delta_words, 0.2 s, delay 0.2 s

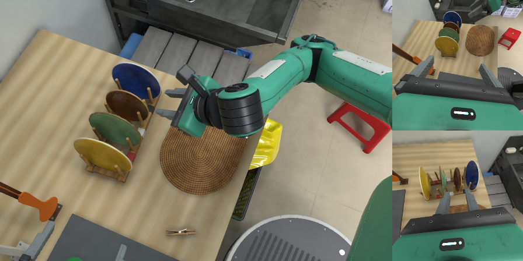R -64 667 344, -66 64 39, 39 -15 91, 36. L -181 592 53, 9 62 78, 93 22 -28, 110. Camera 882, 0 92 39, 100 0 0

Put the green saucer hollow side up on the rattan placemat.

R left 48 down 30 near 42 tipnear 4 cw 5 tipright 1 L right 0 tipaway 0
